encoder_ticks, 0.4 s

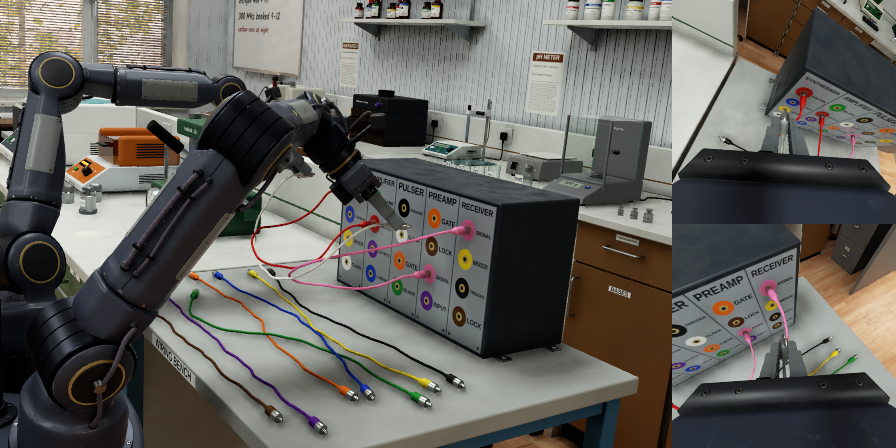R joints -5 31 40 81 -78 78 -102, 588 -118 227, 64 -30 -71, -42 -91 1, 12. L joints 19 16 28 80 -27 42 -152, 617 256 247, 72 -13 -68, 15 -93 34, 12. Torso joints 437. Base. Camera -159 -1134 496, 52 83 -22, 85 -52 7
1988,2405,2507,2966,1162,2940,883,12,2259,2227,2372,2959,1736,2529,314,12,437,0,0,2048

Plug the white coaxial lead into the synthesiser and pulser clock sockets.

1930,2472,2538,2904,1156,2896,787,0,2311,2334,2423,2870,1809,2519,152,0,437,0,0,2048
